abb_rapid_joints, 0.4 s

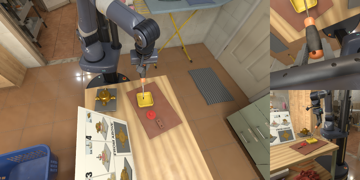R joints -47 34 62 9 93 -141, 356 371 1053, -23 -1 -97, 14 -99 -2, 33. Torso joints 462. Base. Camera 774 362 1507, -53 -3 -84, -7 100 0
MoveAbsJ [-47.1,33.8,62.3,9.2,93.5,-141.5], vmax, fine, tool0;
g_MoveTo 32.8;
Set_torso [461.8];
Set_base [0.0,0.0,0.0];

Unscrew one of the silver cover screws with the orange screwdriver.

MoveAbsJ [-34.3,35.2,66.7,27.8,105.9,-134.0], vmax, fine, tool0;
g_MoveTo 28.5;
